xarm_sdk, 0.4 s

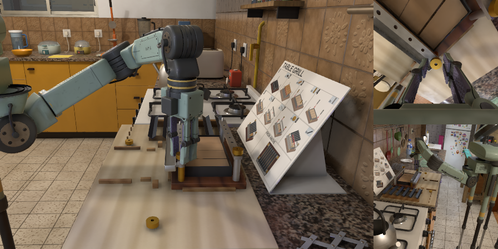R 640 -232 103, 0 0 -100, 50 -87 0, 33. Base. Camera 481 -860 401, 25 91 -34, 97 -26 1
arm.set_servo_cartesian([639.6, -232.3, 102.7, -179.8, 0.0, 29.9])
arm.set_gripper_position(235)
base.move(0.0, 0.0, 0.0)

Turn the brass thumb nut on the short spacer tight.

arm.set_servo_cartesian([639.4, -232.4, 102.5, -179.9, 0.0, 88.2])
base.move(0.0, 0.2, 0.0)
